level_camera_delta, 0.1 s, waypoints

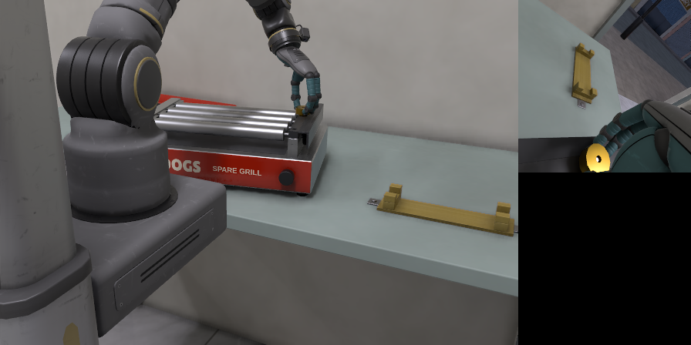R 91 254 1012, 0 100 0, 51 0 -86, 25, tips 11 20 104, 18 58 105, 3 58 105. Base. Camera 398, 0 36 93, 100 -1 0

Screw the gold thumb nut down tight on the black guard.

R499498499500500500502t500499500i500501500m500501500 B500500500
